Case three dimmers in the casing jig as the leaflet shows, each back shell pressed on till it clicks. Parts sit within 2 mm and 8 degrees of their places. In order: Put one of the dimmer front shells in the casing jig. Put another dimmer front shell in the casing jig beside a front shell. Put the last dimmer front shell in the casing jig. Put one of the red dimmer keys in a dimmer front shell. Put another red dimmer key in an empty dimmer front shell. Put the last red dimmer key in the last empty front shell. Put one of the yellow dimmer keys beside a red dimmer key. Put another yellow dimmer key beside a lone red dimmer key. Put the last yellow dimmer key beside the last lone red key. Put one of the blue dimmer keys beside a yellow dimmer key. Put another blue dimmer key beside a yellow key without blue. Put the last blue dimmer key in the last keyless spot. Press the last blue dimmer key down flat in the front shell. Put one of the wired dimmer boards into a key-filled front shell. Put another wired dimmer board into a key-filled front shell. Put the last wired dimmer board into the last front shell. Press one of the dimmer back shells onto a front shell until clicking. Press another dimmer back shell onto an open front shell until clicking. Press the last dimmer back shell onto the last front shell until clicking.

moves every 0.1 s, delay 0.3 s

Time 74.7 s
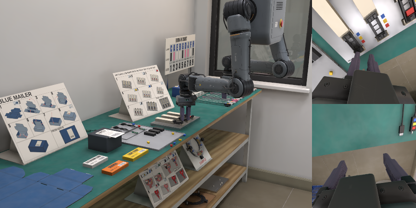C514 R613643862500600500549500587094e675588797 L542657776500600500599500517022e600595710

L485500437499543501500
L484500436499543501500
L483500436499543500500
L485501439499542500500
L486502443500539500500
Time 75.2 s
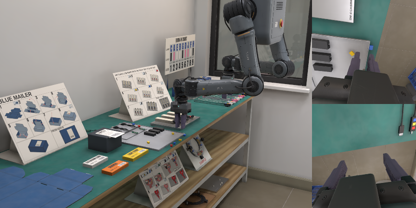C514 R613643862500600500549500587094e676588797 L533657740500600500579500439022e614593711

L488504449500535500500
L491511463499529500500
L494516477499521500500e493501467
L498511488500511500500
L499503498500503500500
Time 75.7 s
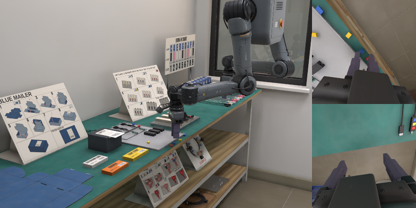C514 R613643862500600500549500587094e676588797 L525659710499600501517501401022e606595722

hold
hold
hold
hold
L499505501
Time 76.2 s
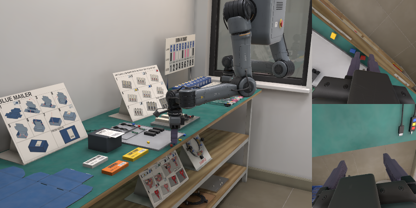C514 R613643862500600500549500587094e676588797 L524663706500600500502500400022e604595713

L498510501
L499509499500499500500
L500506499500499500487
L500503501
L500502500
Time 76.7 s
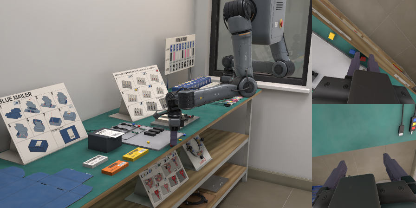C514 R613643862500600500549500587094e676588797 L524665706500600500502500400022e604595709

hold
hold
hold
hold
L500500500500500500496
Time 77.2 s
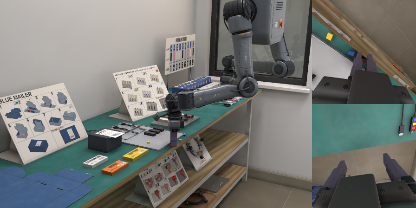C514 R613643862500600500549500587094e676588797 L524667705500600500503500400013e604594706

L500500500500500500504
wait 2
L499494500
L500487502500498500500
L501479511500487500500
L504475521500474500500
L507482536500465500500
L509491548499460500500
L511497552499458500500
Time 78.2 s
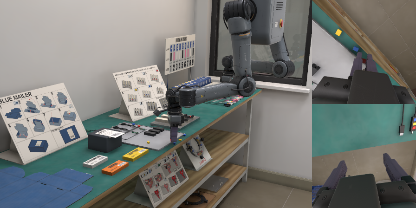C514 R613643862500600500549500587094e676588797 L524661707499600500512500401013e604595716

L510500554501459500500
L510501556501459500500
L510500556501458500500
L511500554501458500500
L511500554501458500500
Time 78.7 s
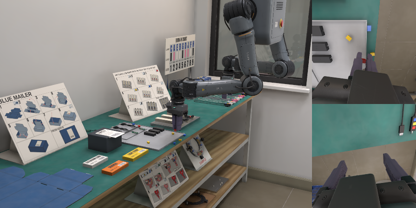C514 R613643862500600500549500587094e676588797 L529656736500600499581500442013e613593716

L510500555500459500500
L509500555500459500500
L509500554501458500500
L510500553501459500500
L510500550501462500500
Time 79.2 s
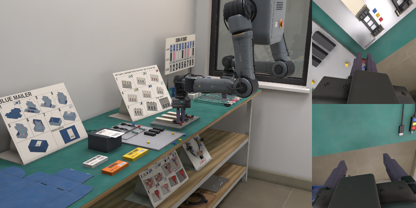C514 R613643862500600500549500587094e676588797 L535656763500600499599500510013e605595708

L508501545501466500500
L506505535500473500500
L505507523500480500500
L503505511501489500500
L501502503
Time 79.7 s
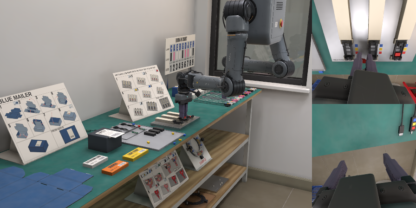C514 R613643862500600500549500587094e676588797 L541657794500600500562500579013e592596717

hold
hold
L500504500
L500508500
L501506500
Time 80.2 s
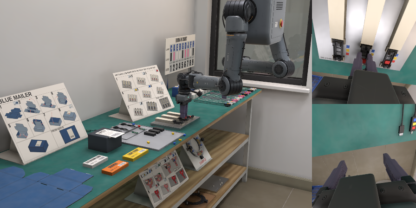C514 R613643862500600500549500587094e676588797 L542658798500600500550500587013e590596722

L501503500
L500503500
L500503500
L500502500
hold
